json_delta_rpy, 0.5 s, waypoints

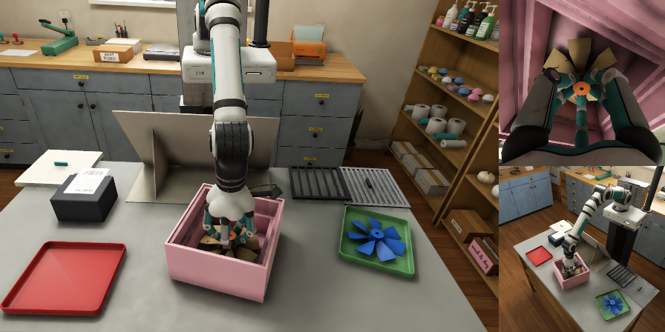R 719 12 64, 0 0 -100, 61 -79 0, 25, tips 0 -20 146, 19 -7 145, 12 16 145, -12 16 146, -19 -7 146. Base. Camera 1216 -33 599, -82 13 -56, 13 99 5

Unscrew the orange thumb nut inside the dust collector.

{"arm": {"position": {"x": 0.4, "y": -1.0, "z": 0.9}, "rotation": {"roll": 0.0, "pitch": -0.2, "yaw": 60.0}, "grip": 0.06, "thumb": {"thumb_x": 0.0, "thumb_y": 8.1, "thumb_z": -3.9}, "index": {"index_x": -8.9, "index_y": 3.2, "index_z": -4.8}, "middle": {"middle_x": -6.1, "middle_y": -7.4, "middle_z": -4.6}, "ring": {"ring_x": 8.7, "ring_y": -10.5, "ring_z": -6.6}, "little": {"little_x": 9.7, "little_y": 4.0, "little_z": -4.8}}, "base": {"forward": -0.1, "left": -0.2, "turn_left": 0.0}}
